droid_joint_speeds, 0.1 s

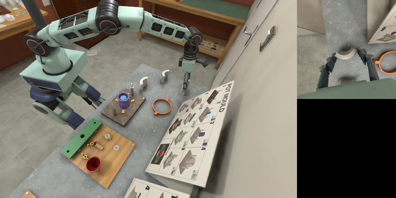R joints -1 63 24 47 -27 65 29, 742 109 911, 17 -3 -98, -14 -99 1, 78. Torso joints 343. Base. Camera 602 -495 1482, -8 61 -79, 98 20 6

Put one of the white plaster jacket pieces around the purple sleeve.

[0.04, -0.23, 0.00, 0.10, 0.08, 0.10, 0.10, 0.46, 0.000, 0.000, 0.000, 0.00]
